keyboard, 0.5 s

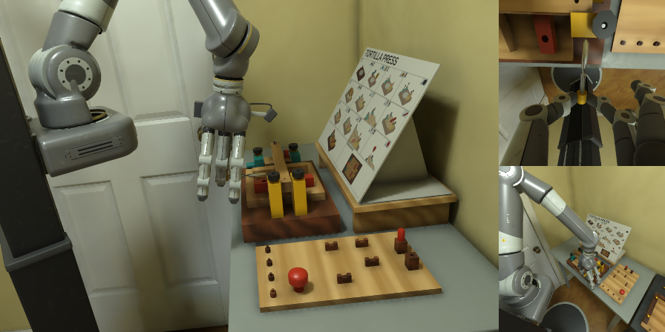R -94 310 766, -21 98 -1, 0 -1 -100, 12, tips 0 -19 175, 30 95 176, 0 16 178, -30 95 176. Base. Camera 461, -4 36 93, 99 11 0

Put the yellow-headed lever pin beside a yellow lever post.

> a5 f33 w2 q1 x11 thumb 0 -1 0 index 0 -1 0 middle 0 2 0 ring 0 -1 0
